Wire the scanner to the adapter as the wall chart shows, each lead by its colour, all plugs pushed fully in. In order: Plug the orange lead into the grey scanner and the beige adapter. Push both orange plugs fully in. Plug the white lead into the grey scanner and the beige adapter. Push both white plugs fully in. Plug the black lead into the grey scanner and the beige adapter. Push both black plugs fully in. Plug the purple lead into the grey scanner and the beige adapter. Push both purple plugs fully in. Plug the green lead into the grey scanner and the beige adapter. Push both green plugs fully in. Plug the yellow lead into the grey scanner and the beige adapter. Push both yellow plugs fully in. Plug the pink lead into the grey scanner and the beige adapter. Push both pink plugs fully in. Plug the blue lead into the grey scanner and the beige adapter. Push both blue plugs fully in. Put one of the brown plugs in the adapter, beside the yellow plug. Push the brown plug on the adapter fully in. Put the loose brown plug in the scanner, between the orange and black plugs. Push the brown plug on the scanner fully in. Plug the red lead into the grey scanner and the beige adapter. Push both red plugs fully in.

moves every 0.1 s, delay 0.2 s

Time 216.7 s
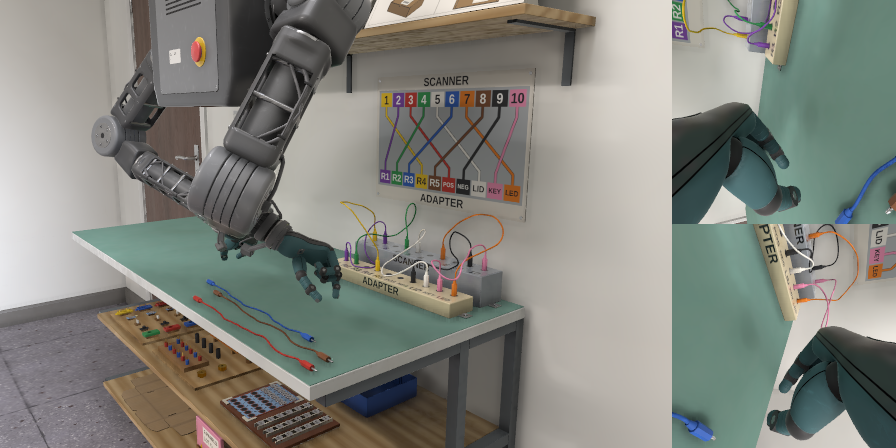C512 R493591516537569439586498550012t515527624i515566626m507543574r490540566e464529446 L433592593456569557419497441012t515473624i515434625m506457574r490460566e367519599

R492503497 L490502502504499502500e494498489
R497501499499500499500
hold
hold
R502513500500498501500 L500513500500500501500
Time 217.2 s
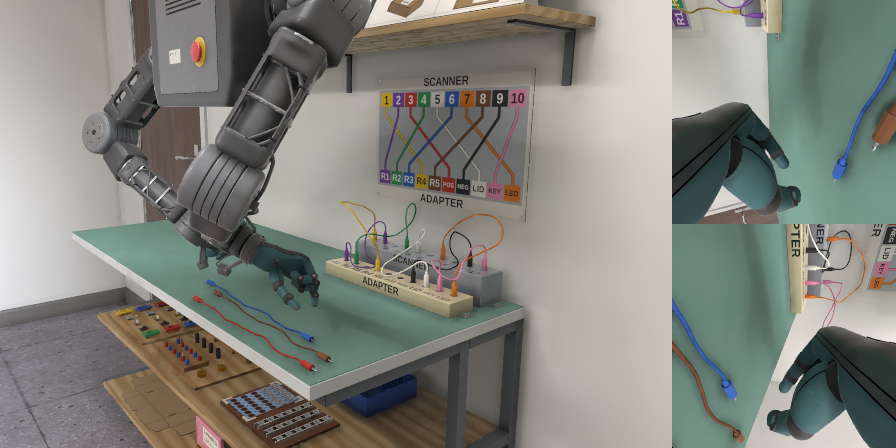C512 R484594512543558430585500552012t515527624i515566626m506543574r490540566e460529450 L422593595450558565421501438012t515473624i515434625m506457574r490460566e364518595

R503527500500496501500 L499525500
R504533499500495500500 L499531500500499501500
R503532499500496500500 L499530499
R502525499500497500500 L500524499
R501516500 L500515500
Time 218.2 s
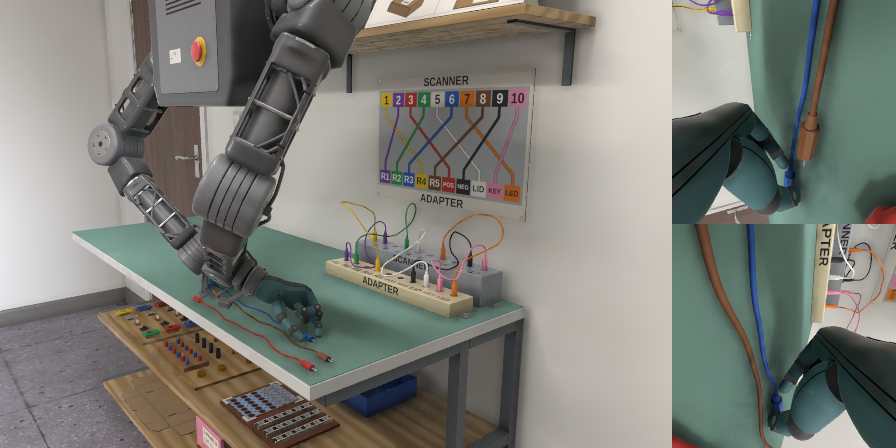C512 R486610512548557434581500558012t514527624i515565625m507543574r490540566e463533455 L422609595449557564422500438012t515473624i515434625m506457574r490460566e369524589

R497502500i500501500
R496500501
R496500501t502501501
R497500501500500501500i501499500
Ri501498500 L499500500
hold
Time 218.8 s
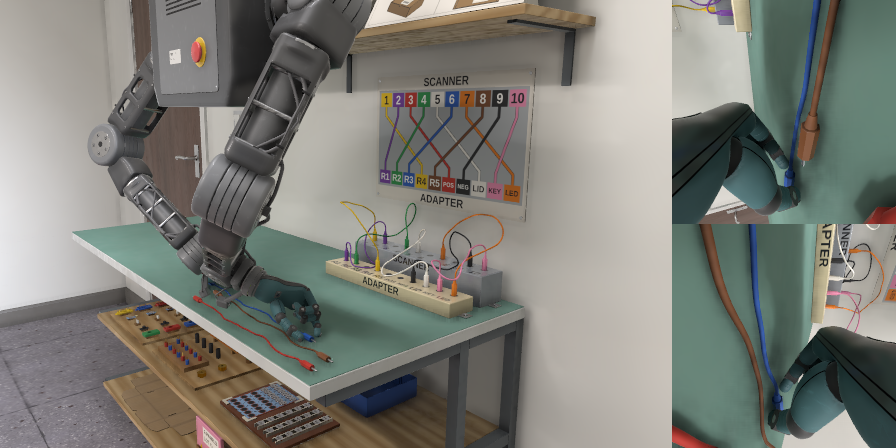C512 R485610512548557433581500558011t514529625i515567626m507543574r490540566e463533455 L422609595449557564422500438012t514473624i515434625m506457574r490460566e369524589

Rt501507500i501493500 Lt501494500i500504500
hold
R497500499t501507499i501492499 Li500505500
Rt500507499i501490499 Lt501495500i501505500
Lt500495500i501506500
Rt500500499i500497499 Lt500495500i501507500
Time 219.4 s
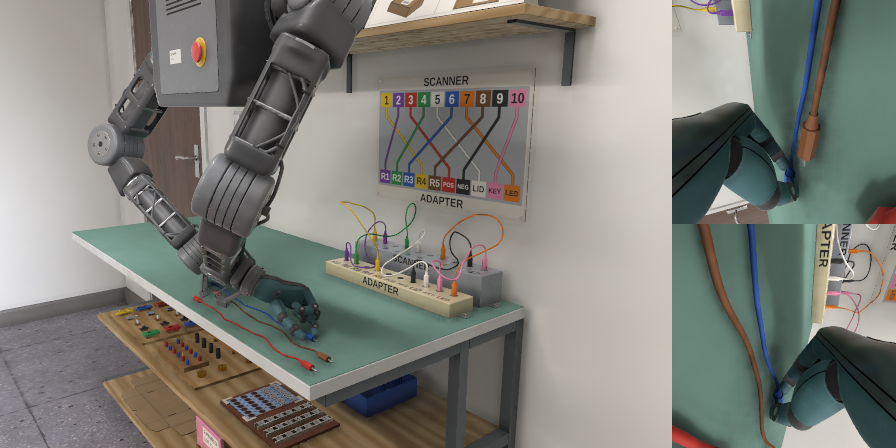C512 R485610512548558434581500558002t515536625i515562626m507543574r490540566e463533455 L422609595449557564422500438006t515468624i515437626m506457574r490460566e369524589

Rt501504498i501492497m500500499 Lt500495500i501508500
Rt502509497i502488496m500500497r500500497 Lt500499500
Rt501512496i502487495 L498501500t501495498i502509497m500500499r500500499
Rm500500497r500500497 Lt501490496i502513495m500500497r500500497
Ri502487496m500500497r500500497 L498500499499500500500t502487495i503515494
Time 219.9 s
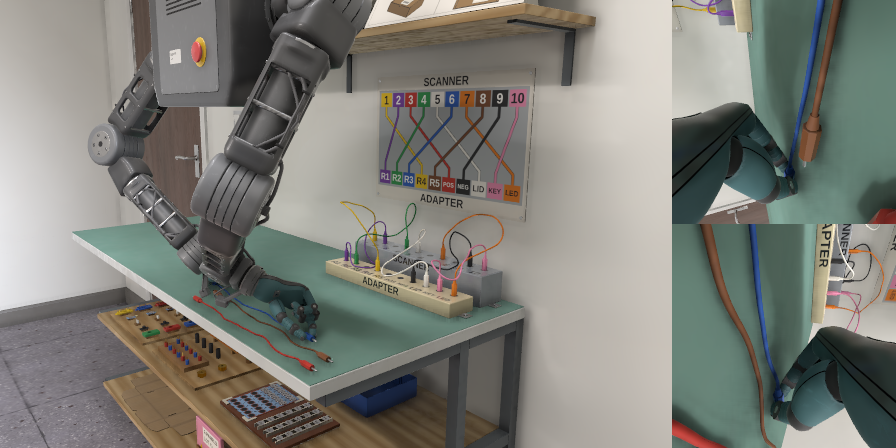C512 R485610512548558434581500558000t515537624i516559626m507544573r490540564e463533455 L422609595449557564422500438001t514464625i515440627m506457574r490460566e369524589

R499496501502501501500m500500497 L499496498497500499500m500500497r500500497
R499490504505502501500m500500497r500500497 L502491497495501498500t502487496i503515495m500500497r500500497
R504483511508503502500t501507498i501491497m500500497r500501497 L511483499492502497500t501491498i501511497m500500497
R512477518512505502500t501504499i501495498m500500497e504500493 L520477501489502495500t500494499i500507498m500500497r500500497
R521474526514506503500t501505499r500501499e507502496 L530474505487503493500t501493498m500500497
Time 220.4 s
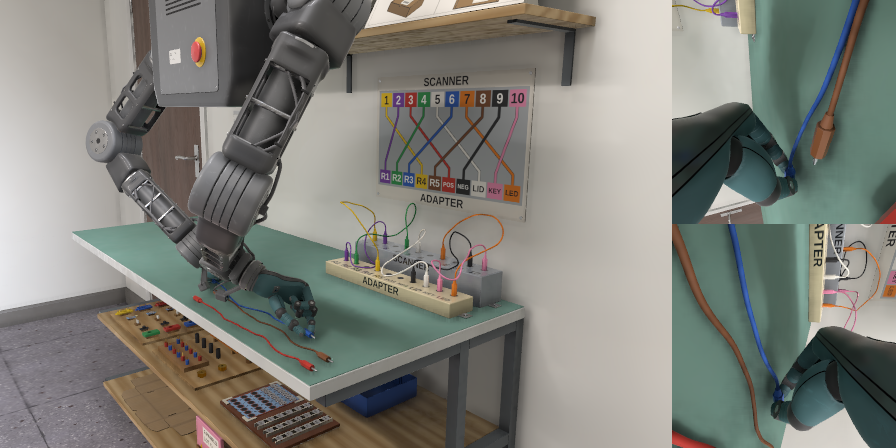C512 R485606514545563436583498556000t515537624i516559626m507544568r490541559e462532453 L424605594451563561421498439000t515463624i516442626m506456569r490459561e366521592

R527474531515506503500 L537473507486504493500r500499498
R531474533516507503500 L541472509485504492500e503491526
R532474533516507503500 L542473509484503492500
R531475534516506503500 L542473510484503492500
R531475534516506503500 L542474509484504492500
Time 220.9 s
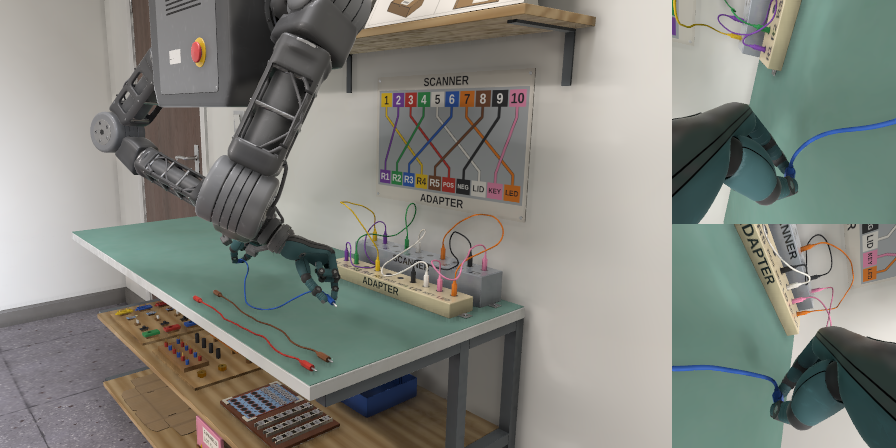C512 R497594529534580450589490545000t515537624i516559625m507544566r490542558e465533453 L441593597463581546417493445000t515463625i516441626m506456566r490459558e365516602

R531476534516506503500e509508516 L542476510484504492500
R532478533517507503500e521512517 L543478510483504491500
R533481534518507503500e525513519 L545482511482504490500
R534485535519508503500e529513520 L546486512480504490500i501509497
R534488536520508504500e534512520 L546489512479504490500
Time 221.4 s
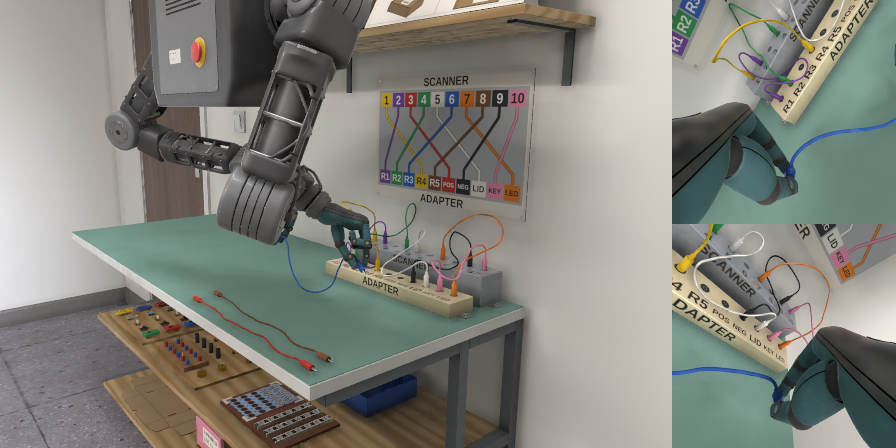C512 R516581550523594476595484527000t515537624i516559625m507544566r490542558e473539463 L467580601481597517411491455000t515463625i516441626m506456566r490458558e371513616

R535490536520508504500e543511519 L547490512479504490500t501491497
R535491535520508504500t501506498m500500501r500500501e548508518 L548491512479505489500t501489497i502510497m500499498r500499499
R535491535520508505500t502508498i501493498m500501500e550505517 L548491512479505489500t501488496i502512496r500499498
R534492535520508505500t502509497i501492497m500501499r500501499e549502517 L547492512479504489500t501487496i502513496m500499498
R535492535521508504500t501510497i501490497m500501498e548498516 L547493512479504489500t502486495i502514495m500500498
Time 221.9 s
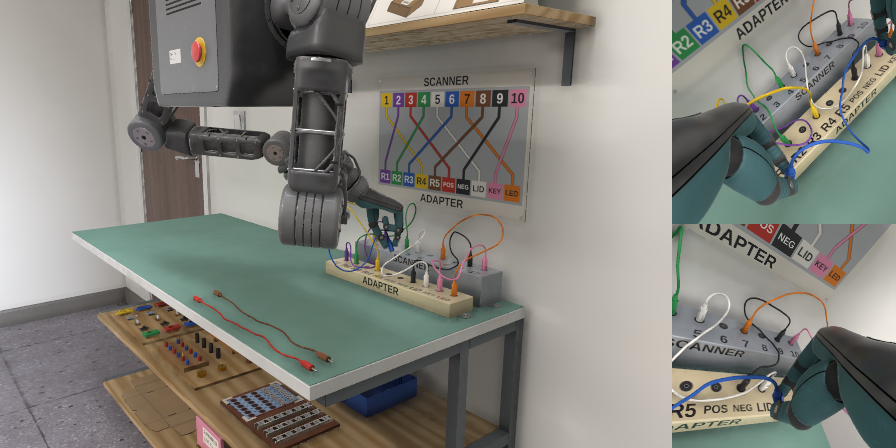C512 R532576568515599506598484508000t515537624i516559625m507544566r490542558e491544471 L491575605497599484406492466000t515463625i516442626m506455565r490458558e380513624

R534492535521509504500t501511496i502489496m500500498r500501498e547495516 L542500511482504491500t501487496i502515495r500499499
R534494535520508505500t501512496i502488496m500500498e536494517 L535509509485503492500
R530501531518507504500e523495515 L525520506488502494500
R525509526516507503500e519494512 L517529504492501496500
R520517521513505503500e513496510 L512533502494501497500
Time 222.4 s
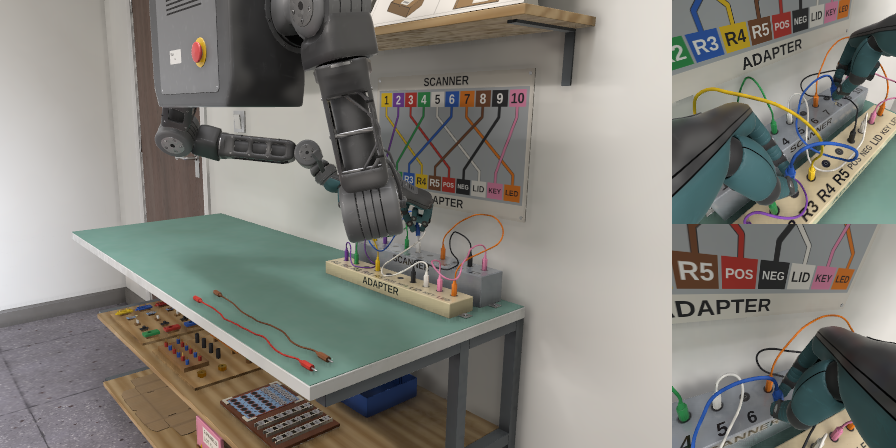C512 R550573589511591540599493488000t516538624i516559625m507545563r490543557e515543481 L513575609510588453403498475000t515463625i516442626m506455563r490457556e394518630

R516522516509504502500e504498508 L511532501495501497500
R510521511506503501500 L507525501497500498500
R506515507504501501500 L504516501498500499500
Rt501509497i502489497r500500499 L502508501t501488496i502513495
R501502500501500500500t500505498i501493498 Lt501491498i502509497
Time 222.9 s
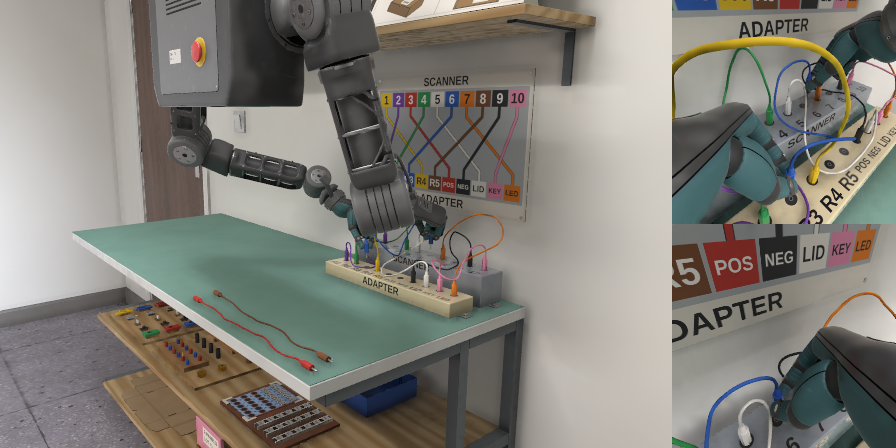C512 R559582599511583555598500480000t515538624i516559625m507545563r490543556e520541486 L519589610513582444403500477000t515463625i516442626m506455563r490457556e403524626

Rt500504499i501494499m500500501r500500501 Lt501493498i501508497m500500501r500501501
Ri501494498m500500502r500499502 Lm500500502r500501502
Rr500499502 Lr500501502
Rm500499502r500499502 Lm500501502r500501502
hold
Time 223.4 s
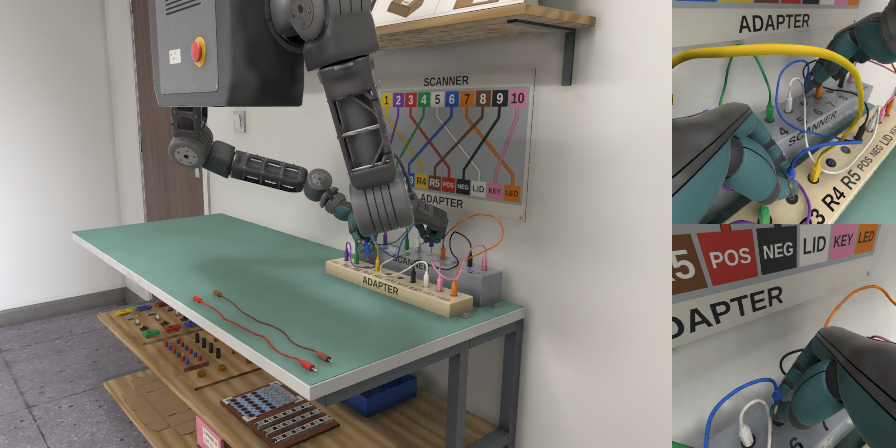C512 R559583599511582556598501480001t515536624i516559626m507545564r490542557e520541486 L520591610513582444403500477000t514464625i516442626m506455564r490458557e404525626

hold
hold
hold
hold
hold
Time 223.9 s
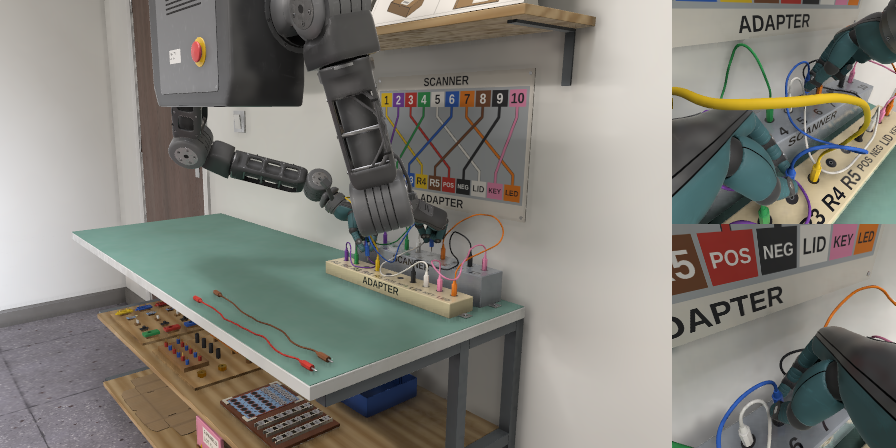C512 R559583599511582556598501480000t515536624i516559625m507544566r490542559e520541486 L520591610513582444403500477000t514464625i516442626m506456566r490458559e404525626

hold
hold
hold
hold
hold
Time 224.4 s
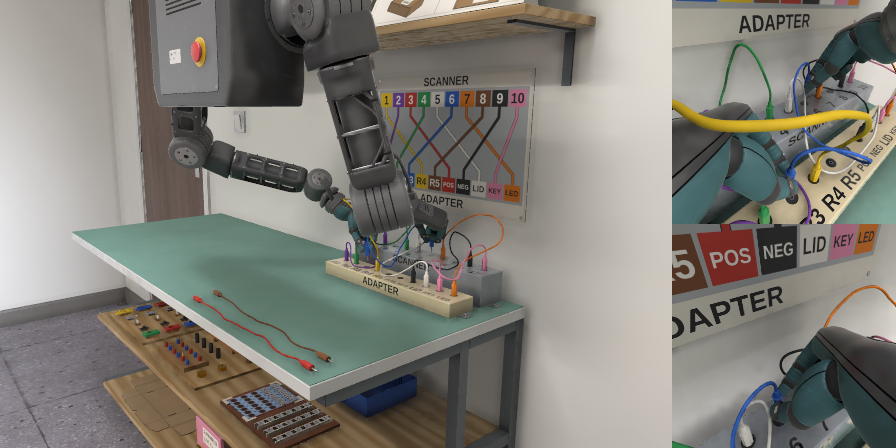C512 R559583599511582556598501480000t515536624i516559625m507544566r490542559e520541486 L520591610513582444403500477000t514464625i516442626m506456566r490458559e404525626

hold
hold
hold
hold
hold
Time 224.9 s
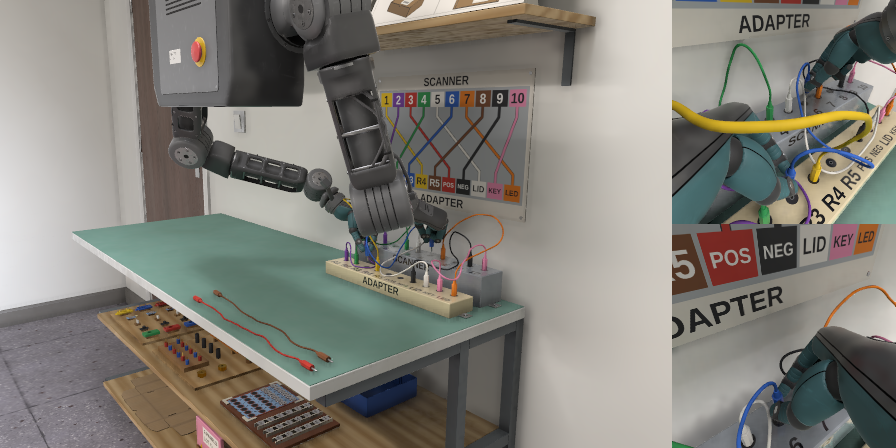C512 R559583599511582556598501480000t515536624i516559625m507544566r490542559e520541486 L520591610513582444403500477000t514464625i516442626m506456566r490458559e404525626

R499500501 L499502497
R499501502 L499504494
R499501502 L499505494
R499501502 L500506496
R499503501 L500506499
R500505500 L499506500
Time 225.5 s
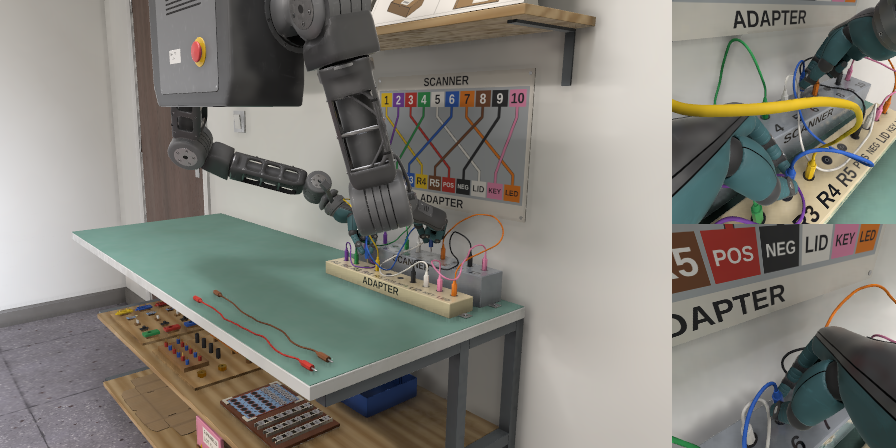C512 R559583600511582556598501480000t515536624i516559625m507544566r490542559e519541487 L520592608513582444403500477000t514464625i516442626m506456566r490458559e404526624

R500505500 L499505500
R500503500
R500503500 L500502500
L500503500
hold
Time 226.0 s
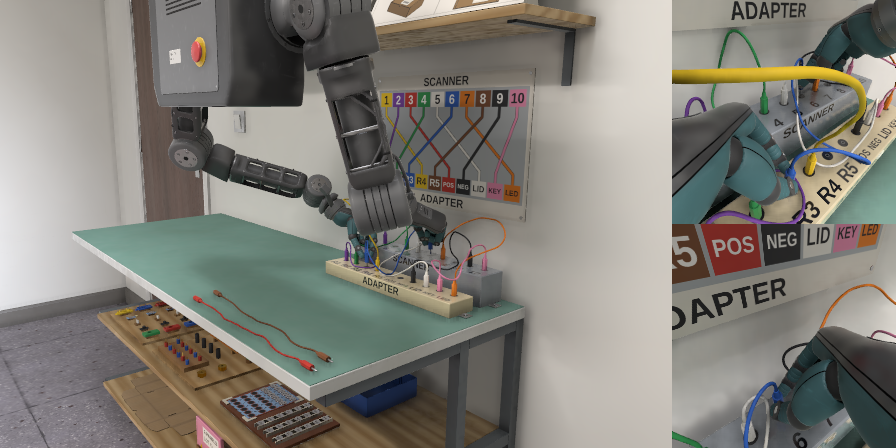C512 R559585600511582556598501480000t515536624i516559625m507544566r490542559e519541487 L519594608513582444403500477000t515464625i516442626m506456566r490458559e405526624

R500501500 Lt501491497i502509497
Lt501489497i502511497m500499499r500499499
Lt501488496i502512496m500499498r500499498
Rt501507498i501493498 Lt501485495i502515495
Rt501508498i501492498r500501499 Lt502481493i503519492
